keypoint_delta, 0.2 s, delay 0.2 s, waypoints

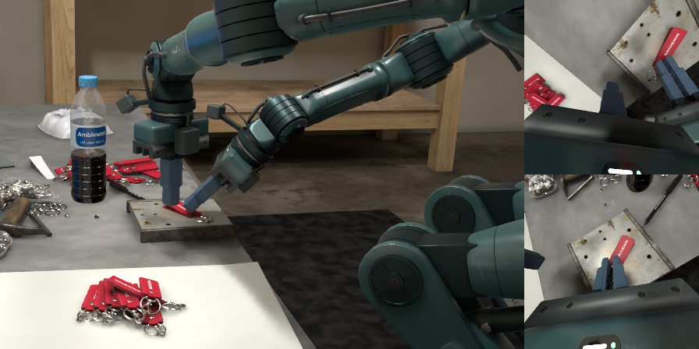R -91 442 1303, -68 73 4, 6 0 100, 6. L -117 399 1201, 1 100 0, 68 0 73, 0. Camera 484, 2 28 96, 100 -5 0

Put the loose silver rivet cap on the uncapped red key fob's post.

R500500501501500507500500494 L500500500503500504497500497
